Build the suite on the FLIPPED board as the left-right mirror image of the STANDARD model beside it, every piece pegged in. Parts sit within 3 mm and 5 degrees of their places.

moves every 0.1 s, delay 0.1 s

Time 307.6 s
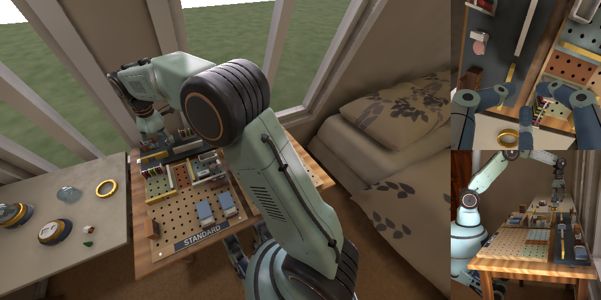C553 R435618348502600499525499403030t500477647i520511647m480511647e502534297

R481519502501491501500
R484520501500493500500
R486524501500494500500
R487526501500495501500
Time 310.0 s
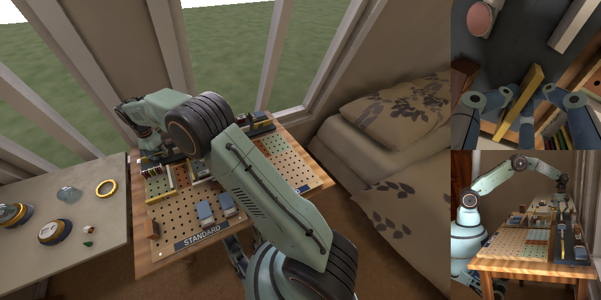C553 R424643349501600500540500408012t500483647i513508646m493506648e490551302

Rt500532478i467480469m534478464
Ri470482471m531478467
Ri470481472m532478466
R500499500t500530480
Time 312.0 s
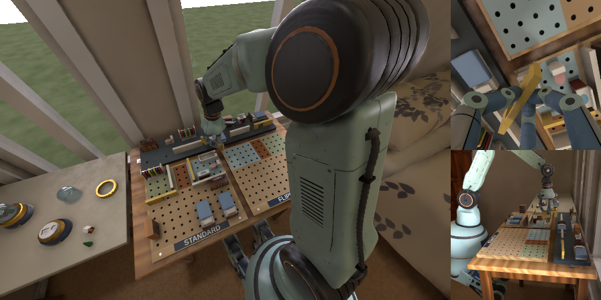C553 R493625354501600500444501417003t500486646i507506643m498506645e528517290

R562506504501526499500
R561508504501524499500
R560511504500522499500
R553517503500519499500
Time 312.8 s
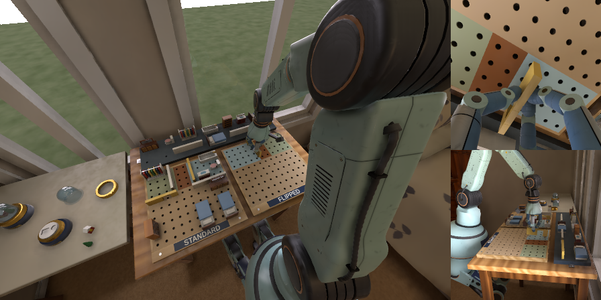C553 R536638356501600500408501460003t500486646i507506643m498506645e540516293

R500504500
hold
hold
R500501500499501500500
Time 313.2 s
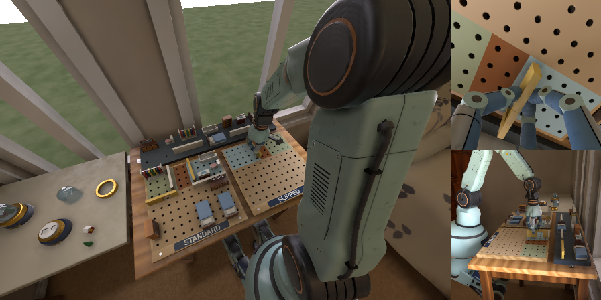C553 R536639357502600501408502460003t500486646i507506643m498506645e540517294

R500500499500504501500
R500499499500506502500
R500501499500504501500
R500504499
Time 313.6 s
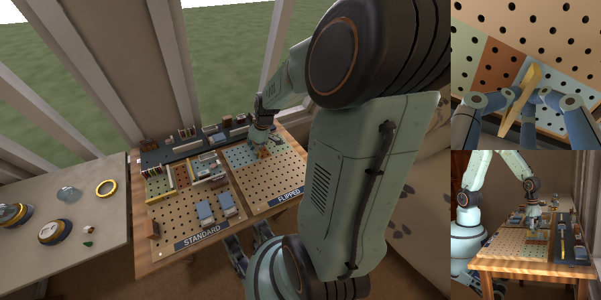C553 R536639356500600501406500466003t500486646i507505643m498506645e540516294

R500505500
R500505500
R500506500
R500506499
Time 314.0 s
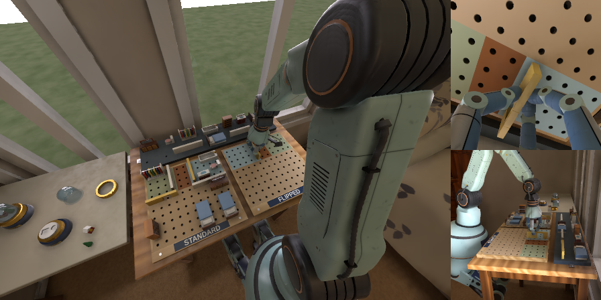C553 R536642356500600501406501466003t500486646i507506643m498506645e540517295

hold
R500501500
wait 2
Rt500518490i482489486m519486484
R500500500t500502499i498499499m502498499
Rt500498500i501501500m499501500
Rt500496500i503502500m497502500
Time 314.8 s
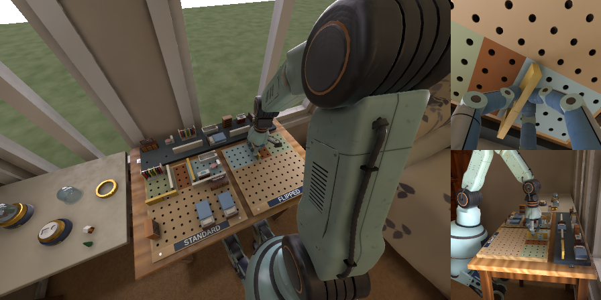C553 R536642356500600501406501466007t500484646i509507644m496507646e540517295

Rt500492500i507504501m488505500
Rt500491500i508504501m487505500
Rt500495500i508503502m488504501
R500498500t500500501m492502501
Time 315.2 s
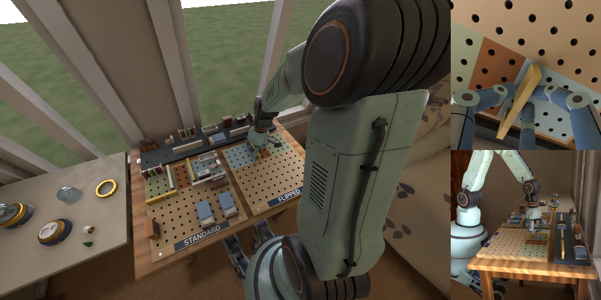C553 R536642356500600501406501466026t500475646i516510645m485511646e540517295

R499486500t500502500i503501501m496500501
R495474501500502500500i502501501
R477470503500509501500
R457474505500518501500m499500500
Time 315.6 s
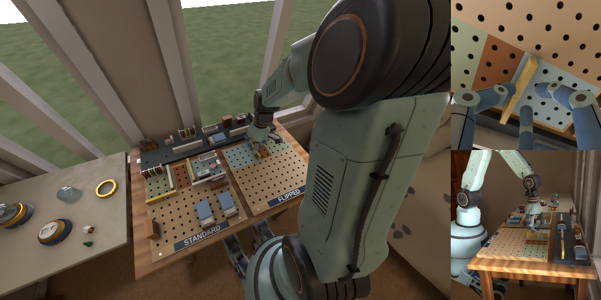C553 R534635357500600501405501468029t500477646i519511646m481512646e540516292

R443482507499526500500
R438490508499531500500
R436496508500535501500
R435499508500538501500
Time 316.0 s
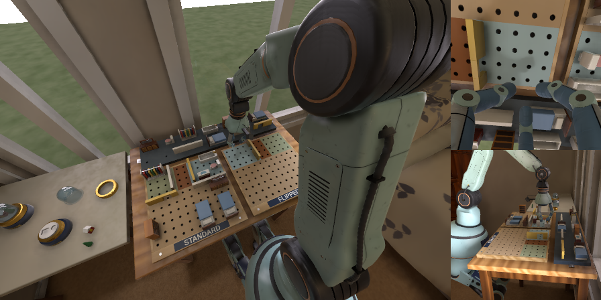C553 R509628359501600501400501508030t500477646i519512647m480512646e535516291

R434501508499541501500
R434502508499541501500
R435504508500539501500
R437506508500536501500
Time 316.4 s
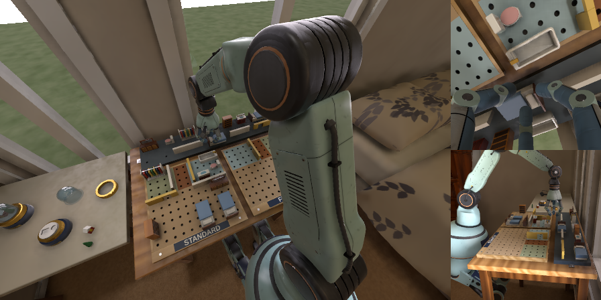C553 R477628363502600500427502568030t500477646i519512647m480512646e520526300

R442511507500532501500
R450517506500527501500
R467521504500517501500
R484521503500508501500
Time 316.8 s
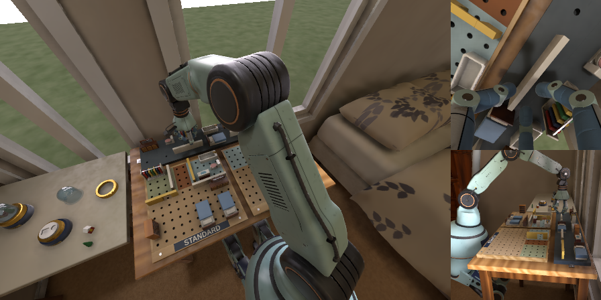C553 R457633365502600499457502590030t500477646i520512647m480512646e510535305

R496513502
hold
hold
hold
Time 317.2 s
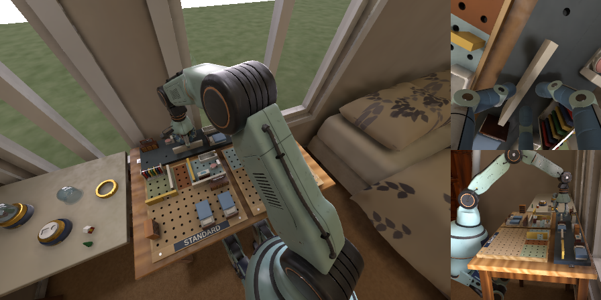C553 R455638365501600499460501592030t500477646i520512647m480512646e507539307

R500507500501501500500t500504500i496497500m504498500
R500514500
R500515499t500504500i496497500m504498500
R500511500t500504500i495497500m504497500
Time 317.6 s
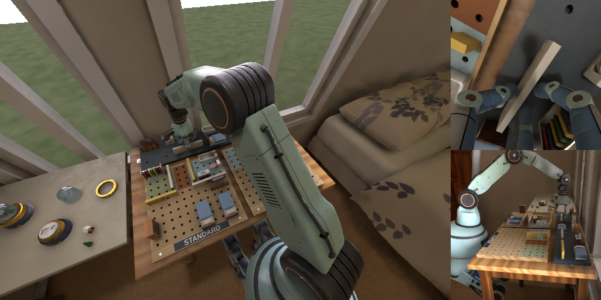C553 R455642365501600500461501592023t500481646i517509647m483510647e506540308

R500505500t500504500i495498500m504497500
Rt500504500i495498500m504497500
Rt500499500i495497500m505497500
Ri500499500m505497500
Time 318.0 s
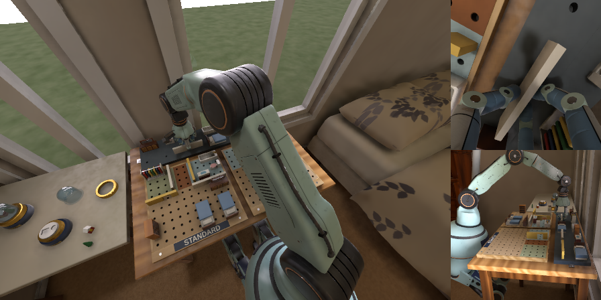C553 R455644365501600500461501592015t500484647i512508647m487508647e506541308

Rm505497500
Rm505497499
Rm506496499
Ri498499499m502498499
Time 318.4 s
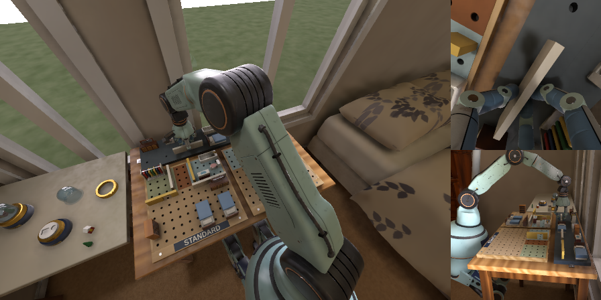C553 R455644365501600500461501592012t500482647i512507647m491506647e506541308

Rt500513494i483491490m515490489
Rt500524486i471483477m527483475
Rt500531480i467480468m534479465
hold
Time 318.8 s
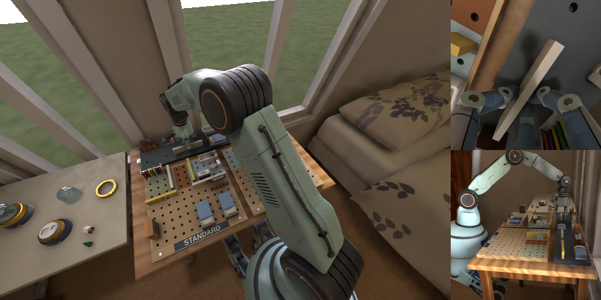C553 R455644365501600500461501592004t500484645i506504644m496504645e506541308

R500498500t500529481m532480467
R500487500
R503473499
R512461495
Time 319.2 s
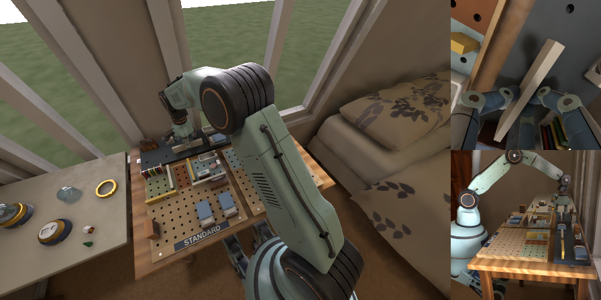C553 R455638365501600500461501592003t500485645i506504644m496504645e507538307

R524456491
R538461486
R549470482
R555480480
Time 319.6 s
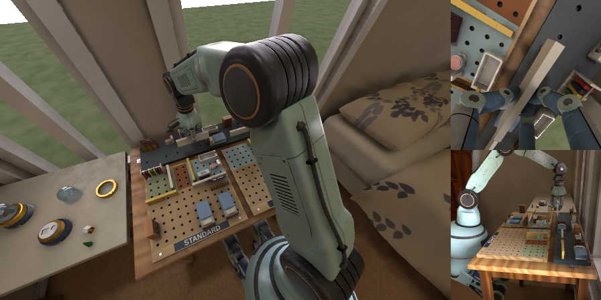C553 R471622359500600500461500592003t500485645i506504644m496504645e519524297

R557488479
R558495479499500499500
R559499479
R559503479499500499500
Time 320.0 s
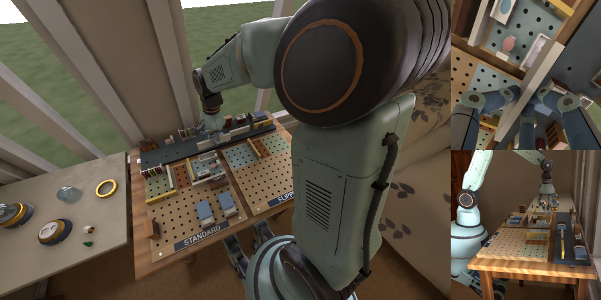C553 R496618350500600500461500592003t500485645i506504644m496504645e533514285

R558507479
R556516480499500499500
R552524481
R541534485499500498500
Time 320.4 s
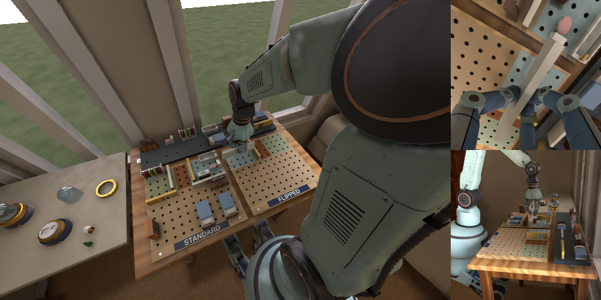C553 R520625342500600499461501592003t500485645i506504644m496504645e540510277

R528539490
R515535495
R506525498
R501512500
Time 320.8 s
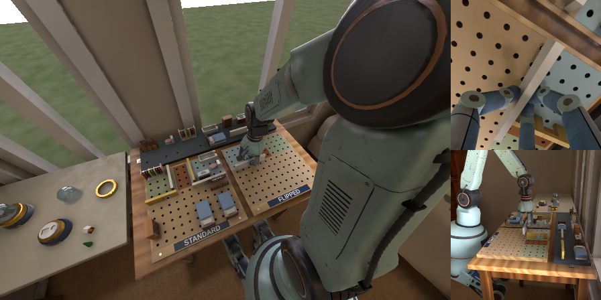C553 R528639339502600498461502592003t500485645i506504644m496504645e539512283

R500504500
hold
R500500500
hold
R500501500500501501500
R500502501501502502500
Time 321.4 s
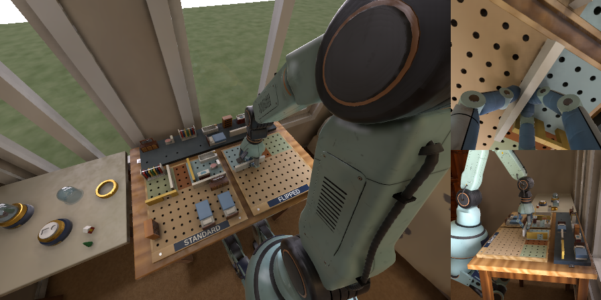C553 R528640339502600498461502592003t500485645i506504644m496504645e539512284

R500503501
R500504500
R500505500
R500506500
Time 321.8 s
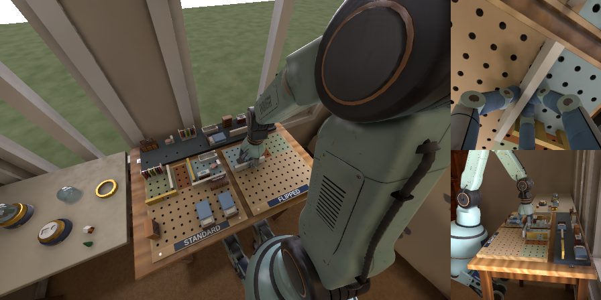C553 R528641339500600499462501593003t500485645i506504644m496504645e539513285

R500507500
R500506500
R500503500
hold
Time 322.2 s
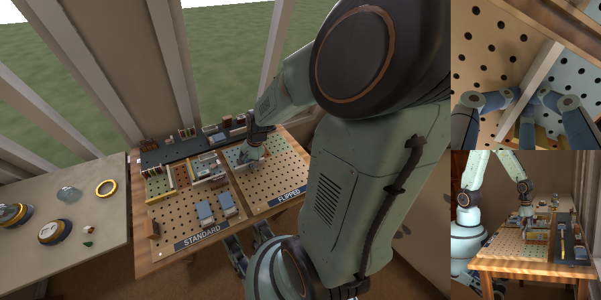C553 R528644339500600499462501593003t500485645i506504644m496504645e538514287

hold
Rt500516491i481488485m520487484
R500500500t500502499i498499499m502499499
Rt500498500i501501500m499501500
Rt500497500i503502500m497502500
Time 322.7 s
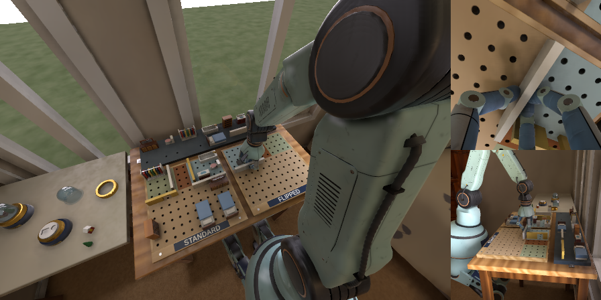C553 R528644339500600499462501593005t500484645i506505644m496505645e538514287

Rt500492500i509504500m490505500
Rt500490500i510505501m488505500
Rt500494501i509504502m489504501
Rt500501501i506503502m493502501
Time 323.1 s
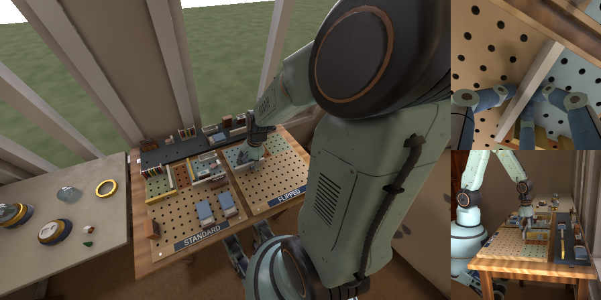C553 R528644339500600499462501593025t500474645i515510645m486510645e538514287

R500497500m496501501
R500485501
R499472504
R497464519
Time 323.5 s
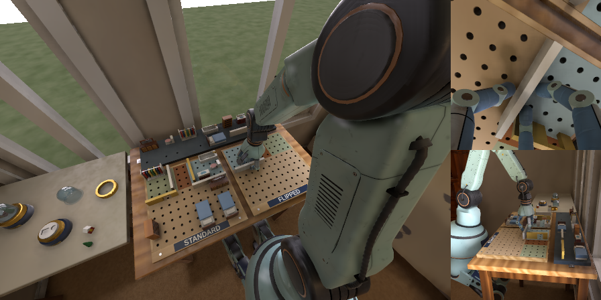C553 R528640340500600499462501593029t500477646i519511646m481511646e539512282

R494463538
R492475555500499500500
R491489564
R490500567500499500500
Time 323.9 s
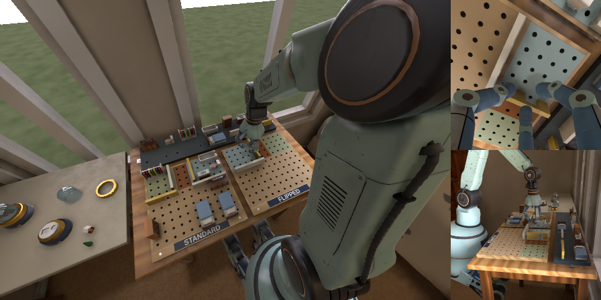C553 R525627358500600499462501592029t500477646i519512646m480511646e538516292

R489506566
R490513561501499500500
R491519555
R494523537
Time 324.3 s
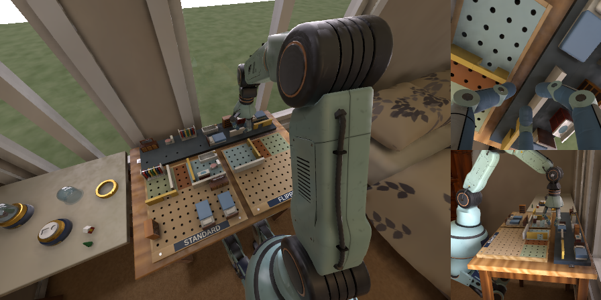C553 R521629382500600498461502592029t500477646i519512646m480511646e535526308

R497523518
R499514505
R500505501
R500501500
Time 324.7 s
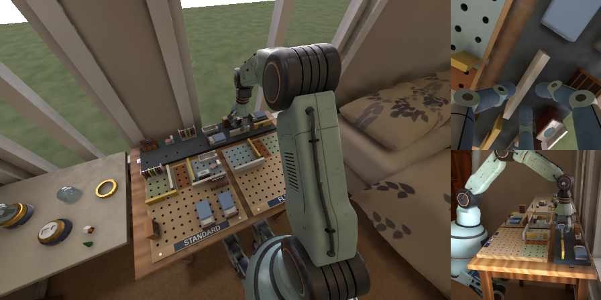C553 R519637393500600499460501592029t500477646i519512646m480511646e534535317

hold
R500501500t500504500i496497500m504498500
R500507500
R500514500t500504500i496497500m504498500
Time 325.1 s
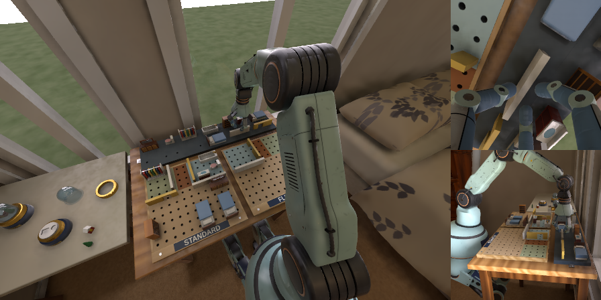C553 R519638393500600499460501592026t500479646i518510647m482511647e534535317

R499515501t500504500i496497500m504497500
R500512500t500504500i496498500m504497500
R500507500t500504500i495498500m504497500
Rt500499500i495497500m505497500
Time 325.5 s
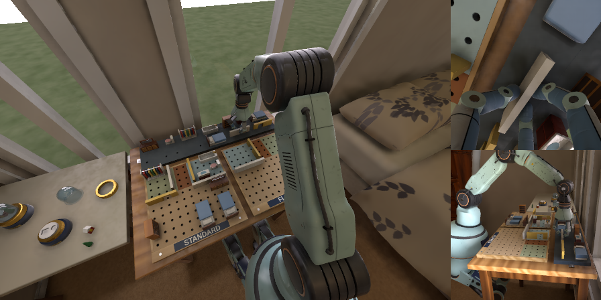C553 R519643393500600499460501592016t500483647i513508647m486508647e533538319

Rt500501499i499499499m501499499
Rt500513494i486491491m515491491
Rt500525486i474484479m526484479
Rt500532479i468480469m532480469
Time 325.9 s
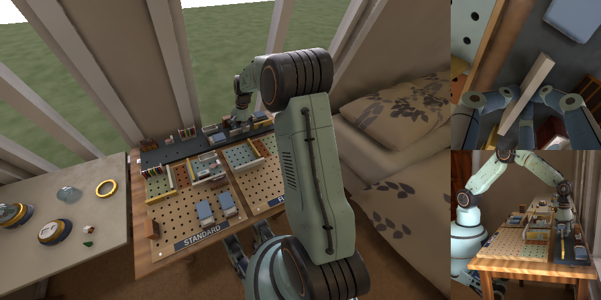C553 R519644393500600499460501592006t500485646i507506644m493506644e533538319

Rt500531479i473481473m527481473
Ri471481471m529481471
Rt500529480
hold
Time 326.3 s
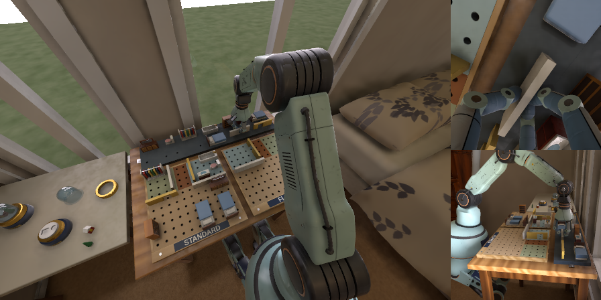C553 R519644393500600499460501592004t500486645i505506643m495506644e533538319

hold
R501486500
R503472498500498500500
R510467493500488500500
R519470487500476499500
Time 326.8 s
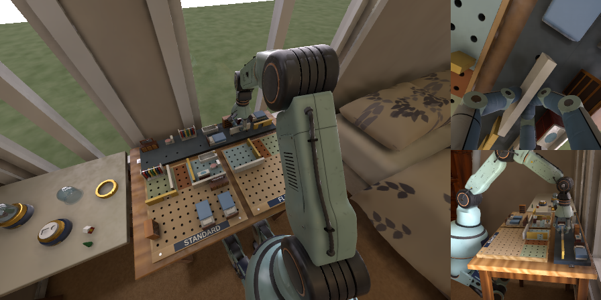C553 R520636392500600500457500590004t500486645i505506643m495506644e535533315

R527479482500465499500
R531488479500458499500
R533496477499455499500
R534500476499451499500
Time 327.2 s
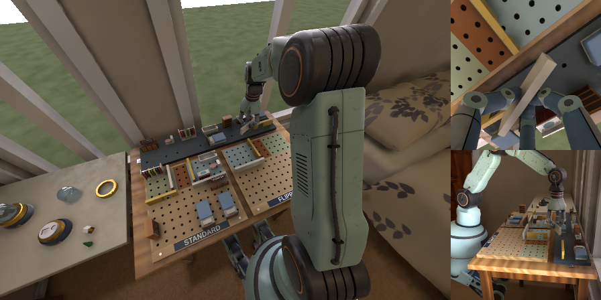C553 R530628385501600500422500562004t500486645i505506643m495506644e538527309

R534504477499451499500
R534508478499453499500
R532514478499458499500
R528518480500465499500
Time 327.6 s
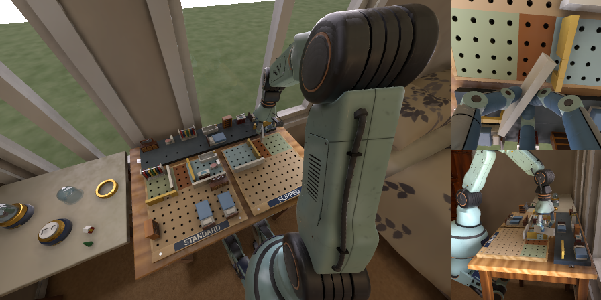C553 R545630375501600500400501496004t500486645i505506643m495506644e543521302

R519521487500478499500
R509521494499490499500
R503515498499496499500
hold
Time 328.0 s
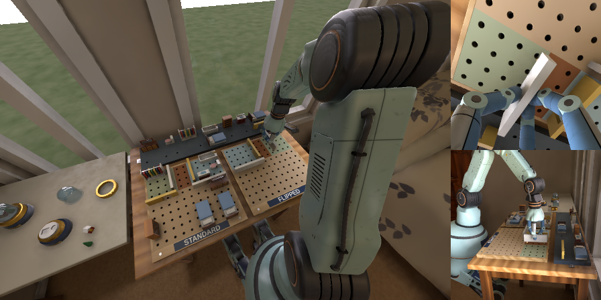C553 R554639370501600500408501461004t500486645i505506643m495506644e545521303

hold
hold
R500500500
R500501500500500501500
R501502501
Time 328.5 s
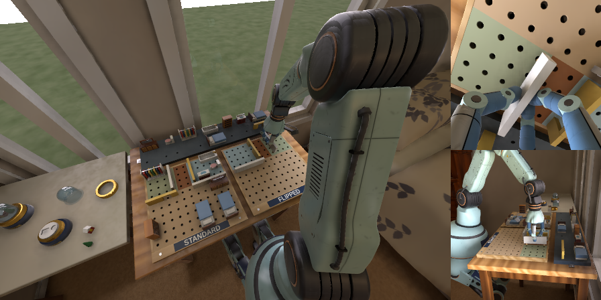C553 R554640369502600500408502460004t500486645i505506643m495506644e545522303

R501504501499500501500
R500505500
R500505500
R500505500
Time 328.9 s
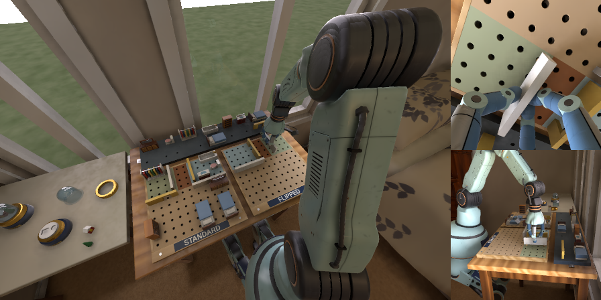C553 R554642369501600499408500460004t500486645i505506643m495506644e546523305

R500506500
R500506500
hold
hold
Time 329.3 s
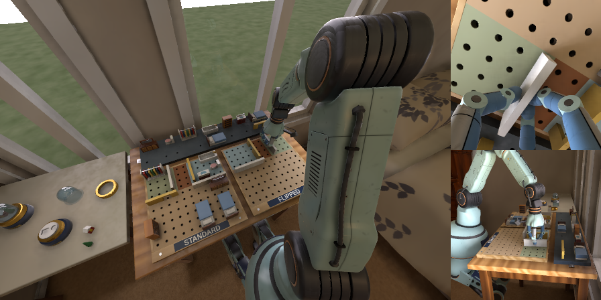C553 R554644369501600499408500460004t500486645i505506643m495506644e546524306

Rt500524485i476483478m524483478
R500500500t500510495i490493493m510493493
Rt500499500i501500500m499500500
Rt500497500i502501500m498501500
Rt500496500i504502500m496502500
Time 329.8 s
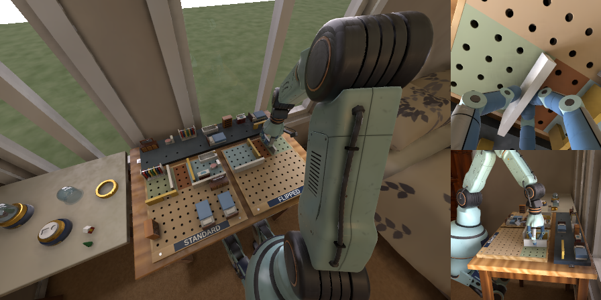C553 R554644370501600499408500460008t500484646i506507644m493507644e546524306

Rt500492500i510504501m491504501
Rt500491501i511504502m490504502
Rt500496501i509503502m491503502
R500497500t500495501i510504502m490504502
